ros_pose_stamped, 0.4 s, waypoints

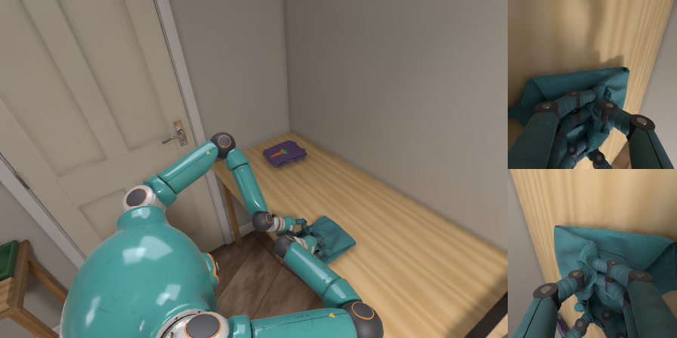R 560 -32 803, 70 11 -70, -71 -2 -71, 0, tips 0 -7 145, 12 8 145, -12 7 147. L 563 60 804, 71 -8 -70, 70 1 71, 0, tips 0 7 143, 12 -4 144, -12 -5 146. Base. Camera 113 -489 1654, 36 72 -59, 85 -52 -12
right_pose: {position: {x: 0.5601, y: -0.0320, z: 0.8031}, orientation: {x: -0.672, y: 0.633, z: -0.236, w: 0.304}}
right_gripper: {position: 0.0000}
right_thumb: {thumb_x: 0.0000, thumb_y: -0.0073, thumb_z: 0.1451}
right_index: {index_x: 0.0115, index_y: 0.0076, index_z: 0.1448}
right_middle: {middle_x: -0.0115, middle_y: 0.0066, middle_z: 0.1471}
left_pose: {position: {x: 0.5631, y: 0.0600, z: 0.8039}, orientation: {x: 0.660, y: 0.644, z: 0.247, w: 0.299}}
left_gripper: {position: 0.0000}
left_thumb: {thumb_x: 0.0000, thumb_y: 0.0074, thumb_z: 0.1428}
left_index: {index_x: 0.0115, index_y: -0.0043, index_z: 0.1436}
left_middle: {middle_x: -0.0115, middle_y: -0.0050, middle_z: 0.1459}
base: {forward: 0.0000, left: 0.0000, turn_left: 0.000}

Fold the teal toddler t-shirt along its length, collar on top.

right_pose: {position: {x: 0.5588, y: -0.0317, z: 0.8037}, orientation: {x: -0.673, y: 0.633, z: -0.235, w: 0.302}}
right_thumb: {thumb_x: 0.0000, thumb_y: 0.0207, thumb_z: 0.1271}
right_index: {index_x: 0.0115, index_y: -0.0114, index_z: 0.1358}
right_middle: {middle_x: -0.0115, middle_y: -0.0192, middle_z: 0.1326}
left_pose: {position: {x: 0.5615, y: 0.0600, z: 0.8050}, orientation: {x: 0.659, y: 0.644, z: 0.247, w: 0.299}}
left_thumb: {thumb_x: 0.0000, thumb_y: -0.0154, thumb_z: 0.1287}
left_index: {index_x: 0.0115, index_y: 0.0109, index_z: 0.1352}
left_middle: {middle_x: -0.0115, middle_y: 0.0169, middle_z: 0.1334}
base: {forward: 0.0001, left: 0.0000, turn_left: 0.000}
